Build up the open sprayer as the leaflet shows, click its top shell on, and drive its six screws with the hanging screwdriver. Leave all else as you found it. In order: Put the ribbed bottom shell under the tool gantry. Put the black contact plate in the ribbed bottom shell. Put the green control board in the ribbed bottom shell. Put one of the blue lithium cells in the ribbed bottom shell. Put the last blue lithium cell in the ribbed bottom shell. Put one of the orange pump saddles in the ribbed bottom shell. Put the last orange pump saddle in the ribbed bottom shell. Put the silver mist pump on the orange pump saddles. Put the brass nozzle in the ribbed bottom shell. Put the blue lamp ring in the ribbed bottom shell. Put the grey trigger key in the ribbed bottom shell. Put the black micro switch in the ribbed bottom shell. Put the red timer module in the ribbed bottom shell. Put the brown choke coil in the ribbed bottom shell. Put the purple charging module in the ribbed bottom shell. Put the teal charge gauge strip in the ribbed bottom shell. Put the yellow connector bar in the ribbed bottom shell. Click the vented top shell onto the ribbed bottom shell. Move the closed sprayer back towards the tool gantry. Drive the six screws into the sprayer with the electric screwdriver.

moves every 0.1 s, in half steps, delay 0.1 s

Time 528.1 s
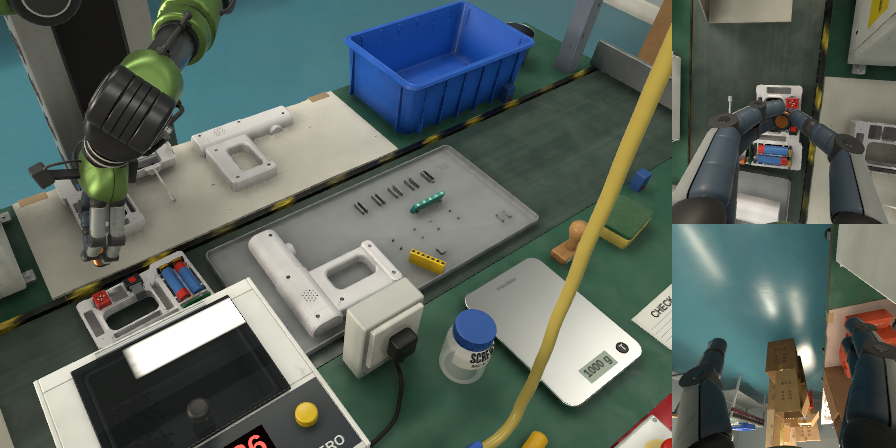C547 R299618427472595486544500410126t500425646i512574647m488574647e391593462 L421647378476591465444516581009t500515644i512493644m488484647e450593470

hold
R500504502 L500502502
R500516502e500518500 L500516502m500513495e500518500
R500536502e500536500 L500534502500498500500e500536500
R500552502e500550500 L500552504e500550500
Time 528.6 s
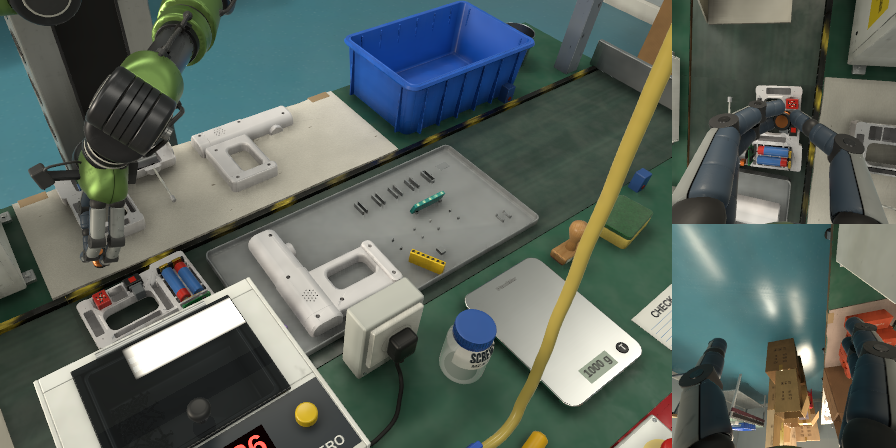C547 R299619427472595486544500410126t500425646i512574647m488574647e392593463 L421648378476591465444516581009t500515644i512493644m488484647e450593470

R500558502e502552502 L500556502e500552500
R500554502e502550502 L500554502e500552500
R500542504e498552498 L500542502e500550500
R500524504e498538498 L498524502e500536500
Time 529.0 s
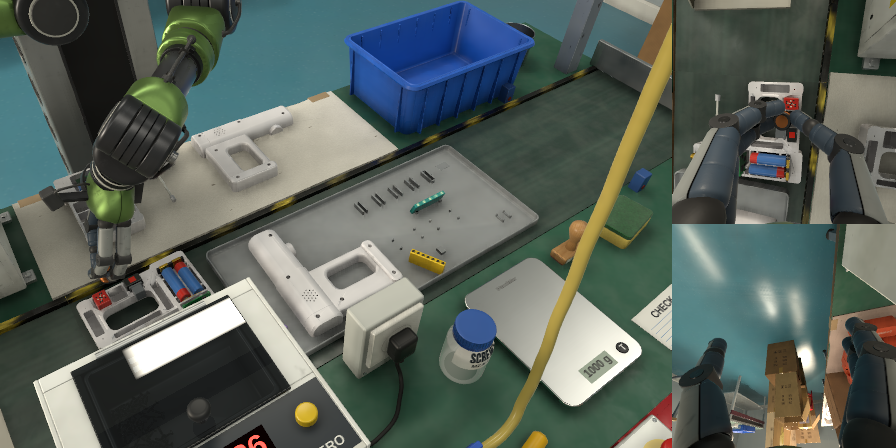C547 R299629427472595486544500410126t500425646i512574647m488574647e392602463 L421657378476591465443516581009t500515644i512493644m488484647e450602470

hold
hold
L500500502
hold
hold
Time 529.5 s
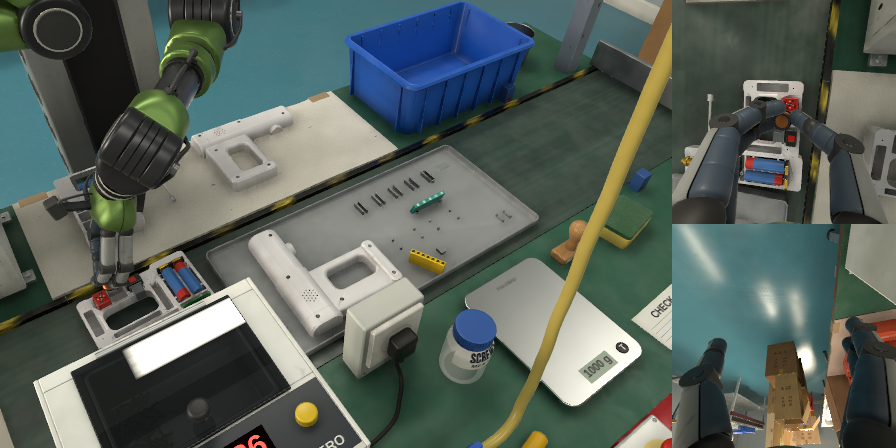C547 R299632427472595486544500410126t500425646i512574647m488574647e391607462 L421660378476591465443516581009t500515644i512493644m488484647e450607470

L503512508500502500500
L503522512
L503520512
hold
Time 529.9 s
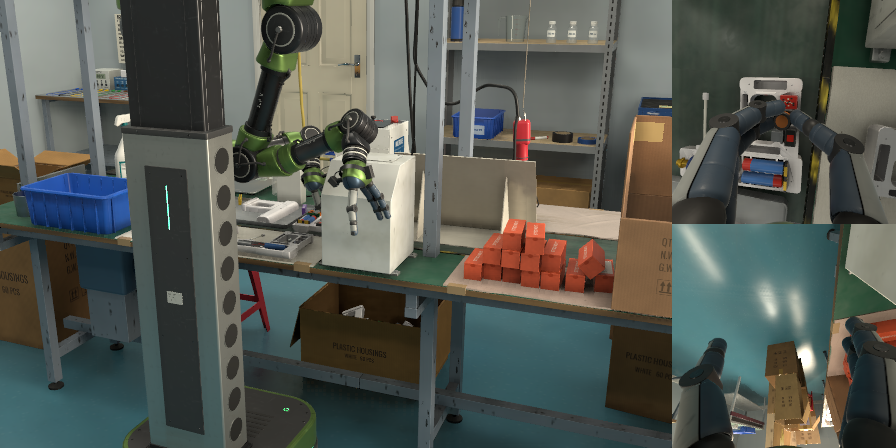C517 R520633688526595484553500585126t500425646i512574647m488574647e441608747 L496665816542591498461516409009t500515644i512493644m488484647e403609793

hold
hold
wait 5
L499504497505502498500
L498508495511502496500
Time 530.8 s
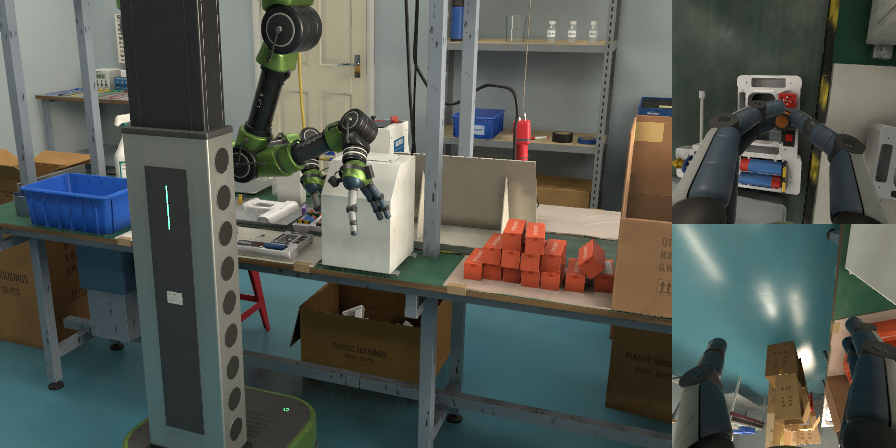C517 R520633688526595484553500585126t500425646i512574647m488574647e441608747 L496665817542591498461516409009t500515644i512493644m488484647e403609793

L498514495
L497514496
L496516498
L496518498
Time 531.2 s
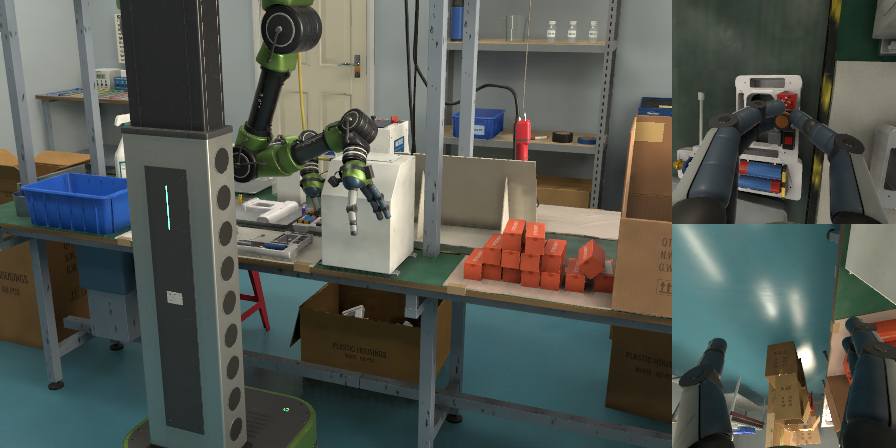C517 R520633688526595484553500585126t500425646i512574647m488574647e441608747 L496667816544590502461521411009t500515644i512493644m488484647e402609792

L496520498
L498518499
hold
hold
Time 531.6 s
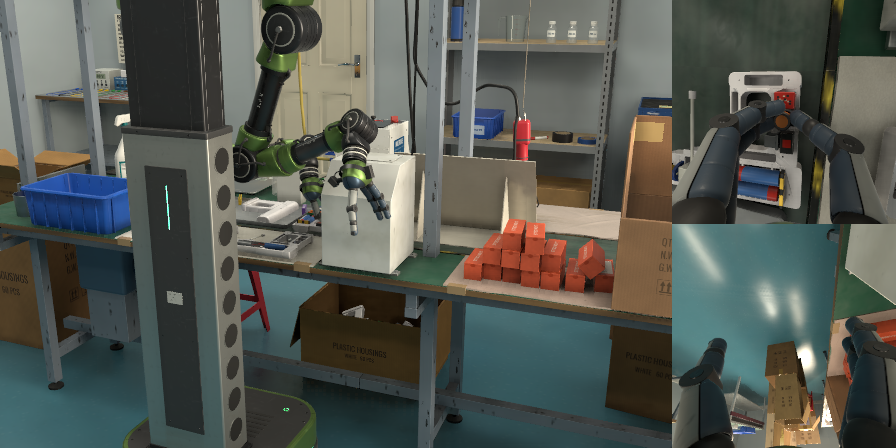C517 R520633688526595484553500585126t500425646i512574647m488574647e441608747 L496671816544590502461521411009t500515644i512493644m488484647e402609792

hold
Lt500495498m500511496
Lt500498500m500504499
Lt500501500i500499500m500499500
Lt500502500i500498500m500498500
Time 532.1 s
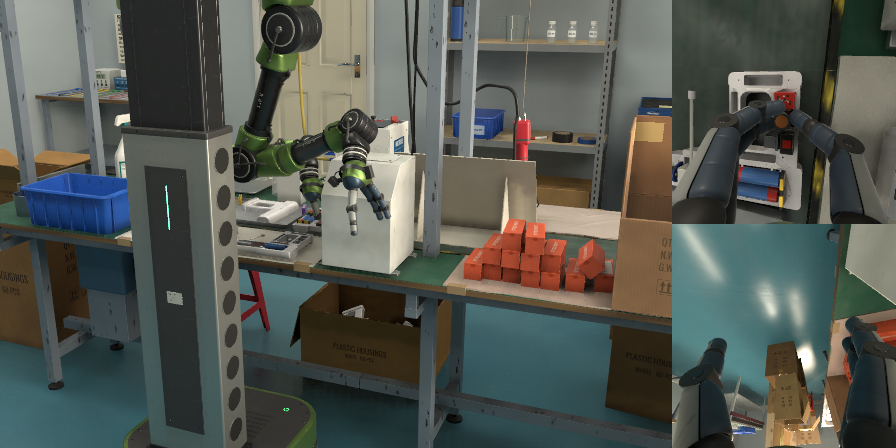C517 R520633688526595484553500585126t500425646i512574647m488574647e441608747 L496671816544590502461521410010t500515645i512492644m488483647e402609792

Lt500504500i500496500m500497499
Lt500505500i500495500m500497499
Lt500506501m500497500
Lt500506501
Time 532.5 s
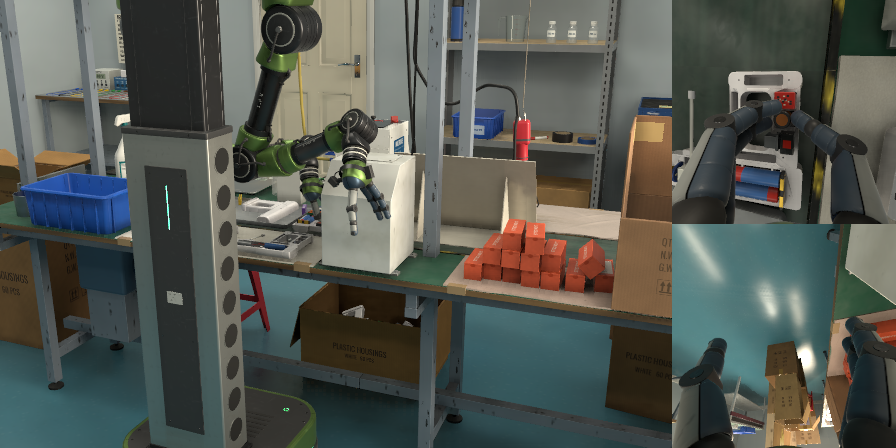C517 R520633688526595484553500585126t500425646i512574647m488574647e441608747 L496671816544590502461521410016t500517644i512489644m488480647e402609792

Lt500506501m500499500
L498494499i500498501
L500484500t500501501i500495502
L500476500i500494502
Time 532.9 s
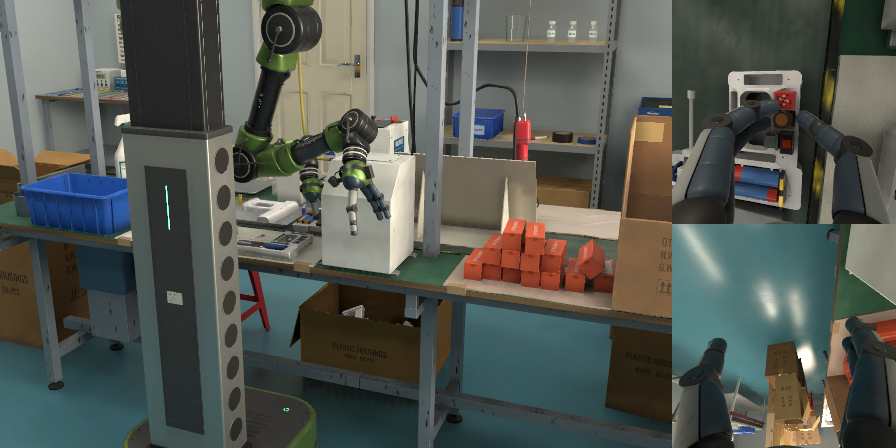C517 R520633688526595484553500585126t500425646i512574647m488574647e441608747 L495670816543590502461521411023t500523645i512486644m488478647e402609792

L500474500i500494502
hold
L498490499
hold
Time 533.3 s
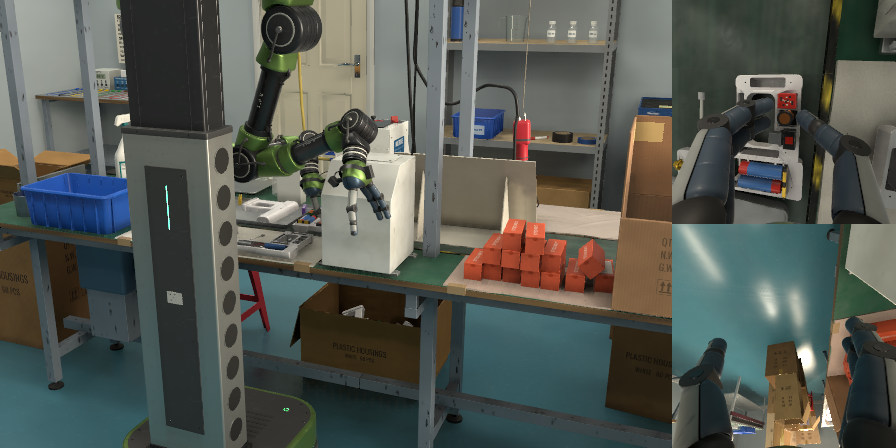C517 R520633688526595484553500585126t500425646i512574647m488574647e441608747 L496667816544590502461521411026t500522645i512480646m488478647e402609792

Li500499500
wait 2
L493484514495488502500t500498500i500501500m500502500
L486470533488474505500t500495499i500504499m500504499
L480470555482458509500t500499500i500501500m500502500
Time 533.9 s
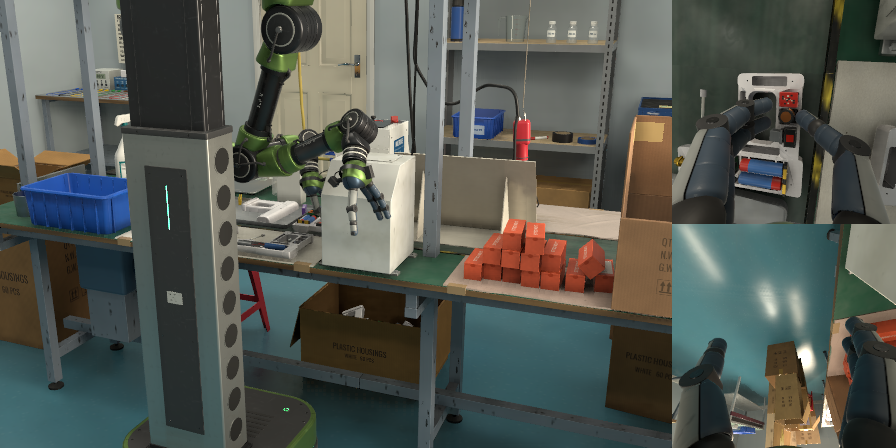C517 R520633688526595484553500585126t500425646i512574647m488574647e441608747 L495666818543590502464519409025t500521645i512480646m488479647e401609792

L476482564478448514500t500495498i500504499m500504499
L474494567475444515500t500499500i500501500m500501500
L474498567478442514500t500495499i500503499m500504499
L474498563478440514500t500502501i500498501m500499501
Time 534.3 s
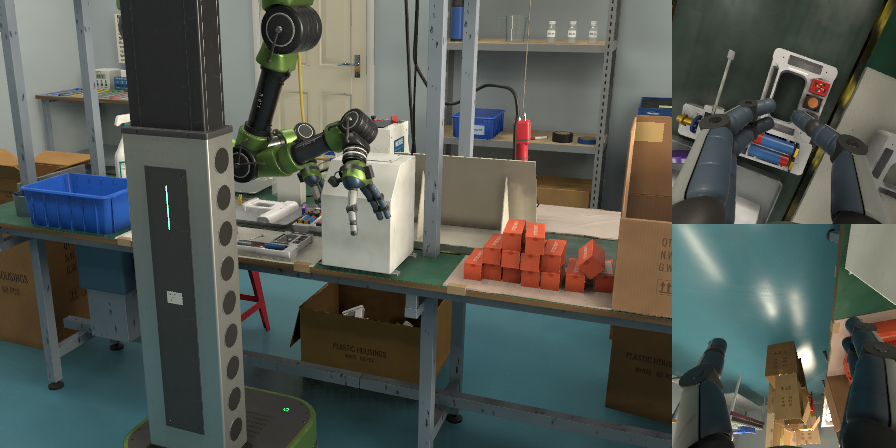C517 R520633688526595484553500585126t500425646i512574647m488574647e441608747 L491663830534594501497503400017t500517644i512483646m488483646e402608797

L476498559480438515500i500499501m500499501
L478498558482438514500
L479498557484440514500
L477498556487440514500
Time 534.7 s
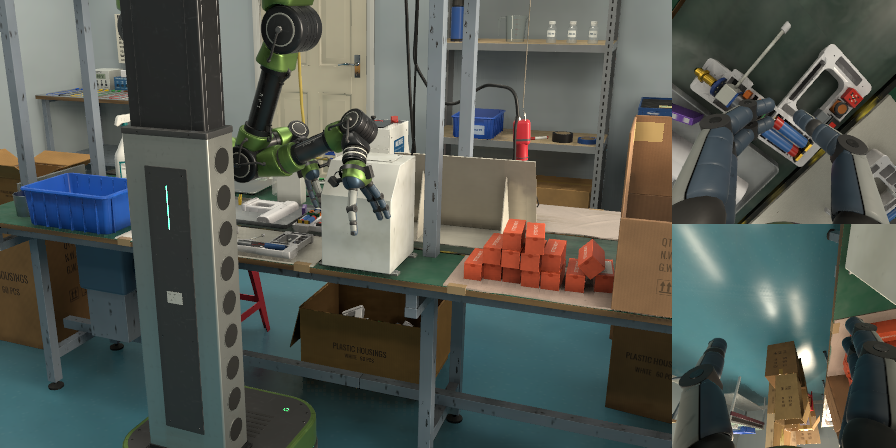C517 R520633688526595484553500585126t500425646i512574647m488574647e441608748 L487663840526597501530493405020t500519645i512482647m488482647e401607800

L477498556487438514500
L477498556489438514500
L479498557489436514500
L478498558491436514500
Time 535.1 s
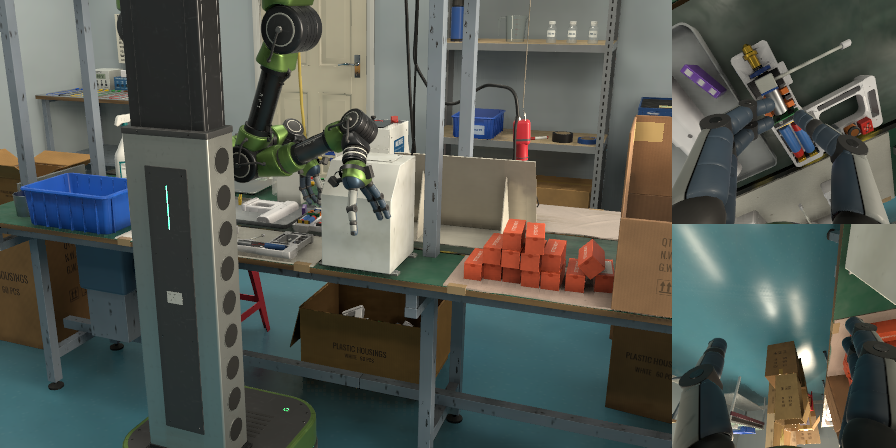C517 R520633688526595484553500585126t500425646i512574647m488574647e441608748 L483663850516599501563490423020t500519645i512482647m488482647e401607803

L477498560493436514500
L477498560495438515500
L476500564497438516500
L474504567497438514500
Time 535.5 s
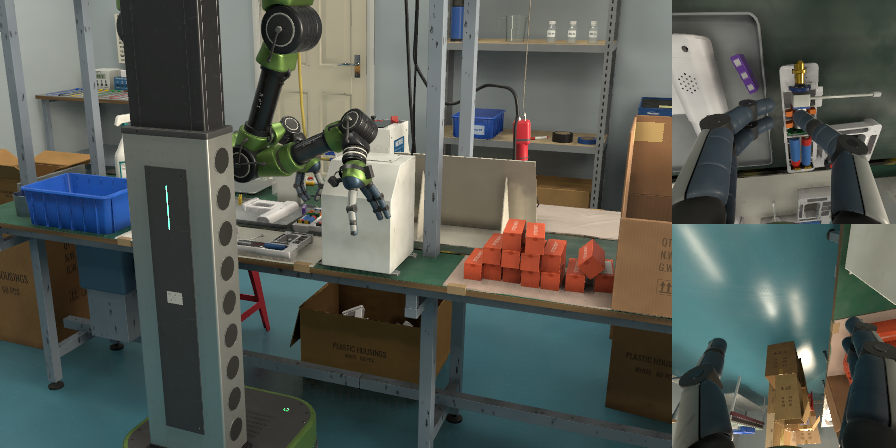C517 R520633688526595484553500585126t500425646i512574647m488574647e441608748 L480663861507600500588494453020t500519645i512482647m488482647e401606806

L473506569500440513500
L475510561501450512500
L478514549502462510500
L488512530502478505500
